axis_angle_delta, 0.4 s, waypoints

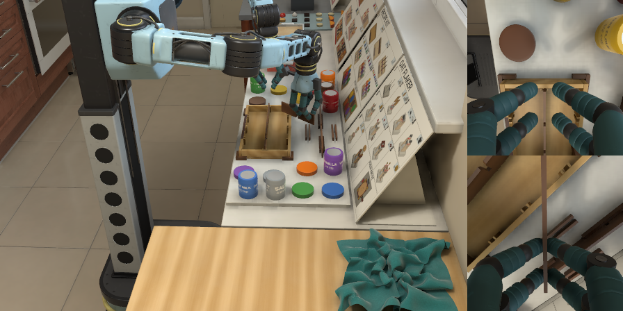R 501 -15 854, 1 0 -100, 67 74 0, 0, tips 19 -7 130, 19 7 131, -19 7 131, -19 -7 131. L 384 146 877, 1 -1 -100, 100 -1 1, 14, tips 19 15 131, 19 -15 131, -19 -15 131, -19 15 131. Base. Camera 480 -1524 1673, -11 84 -54, 99 10 -5

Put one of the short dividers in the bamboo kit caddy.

right position: -7.6 1.3 -0.6; rotation: 0.00 0.02 1.00 37.2; thumb: 0.0 1.4 -0.7; index: 0.0 -2.2 -1.2; middle: 0.0 -2.3 -1.3; ring: 0.0 2.2 -1.3
left position: 0.0 0.3 0.0; rotation: 0.91 0.41 0.08 0.5; gripper: 1.4; thumb: 0.0 0.0 0.0; index: 0.0 0.0 0.0; middle: 0.0 0.0 0.0; ring: 0.0 0.0 0.0
base: 0.0 0.0 0.0
